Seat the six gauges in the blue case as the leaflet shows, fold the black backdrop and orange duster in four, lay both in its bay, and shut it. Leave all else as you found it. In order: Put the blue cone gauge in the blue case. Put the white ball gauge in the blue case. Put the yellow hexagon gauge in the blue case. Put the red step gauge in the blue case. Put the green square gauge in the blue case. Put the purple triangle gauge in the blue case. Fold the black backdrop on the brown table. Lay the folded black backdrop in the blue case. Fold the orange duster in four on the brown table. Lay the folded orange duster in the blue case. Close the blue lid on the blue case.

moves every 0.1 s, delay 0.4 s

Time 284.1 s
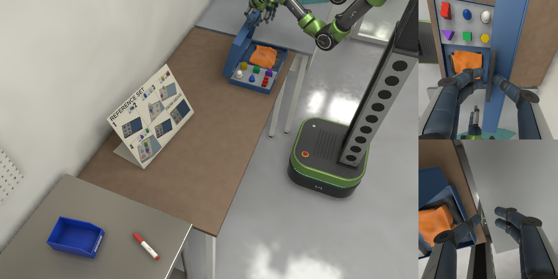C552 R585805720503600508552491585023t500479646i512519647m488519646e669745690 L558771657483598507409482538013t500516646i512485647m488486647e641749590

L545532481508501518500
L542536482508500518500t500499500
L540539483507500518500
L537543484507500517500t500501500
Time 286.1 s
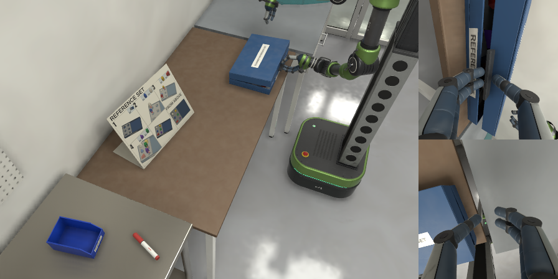C552 R585805720503600509552491585023t500479646i512519647m488519646e669745690 L601827639418545535458411517013t500515645i512485647m488485647e665754559

hold
Lm500500501
L501499499t500505500i500495500m500495501
L506496497t500509500i500491500m500491500
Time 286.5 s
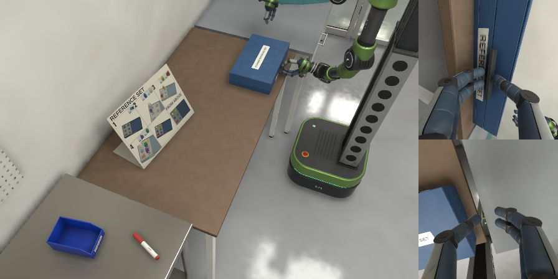C552 R585805720503600509552491585023t500479646i512519647m488519646e669745690 L602830639416541535462409516012t500515645i512485647m488486646e664754565

L513493494
L522489490
L527486488t500503500i500496500m500496500
L529481488t500510500i500489500m500489500
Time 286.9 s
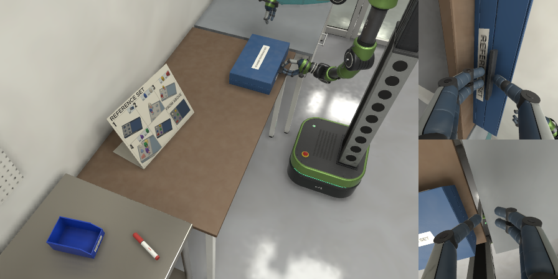C552 R585805720503600509552491585023t500479646i512519647m488519646e669745690 L602830639416542535462409516020t500519645i512482647m488482647e664754564

L526474488t500510500
L521462490
L516452492
L513448494
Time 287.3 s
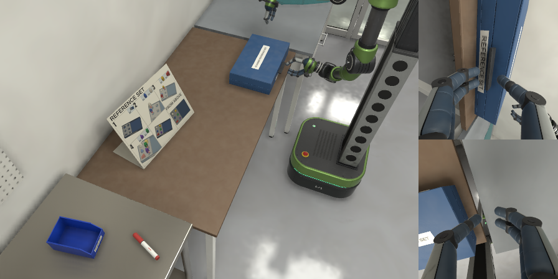C552 R585805720503600509552491585023t500479646i512519647m488519646e669745690 L611825635416542535461409516035t500527645i512474647m488475646e663754556

L510451496
L508460497
L506471498
L504483498
